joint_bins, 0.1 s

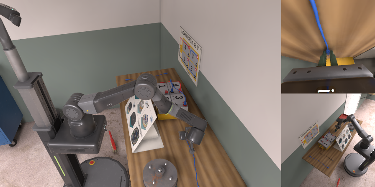R joints 6 75 47 45 77 58, 687 41 17, -10 70 -70, -99 -15 0, 11. Torso joints 523. Base. Camera 525 -834 1013, -9 79 -61, 100 7 -6

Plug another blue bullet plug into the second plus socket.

126 122 131 123 128 132 0 128 128 128 128
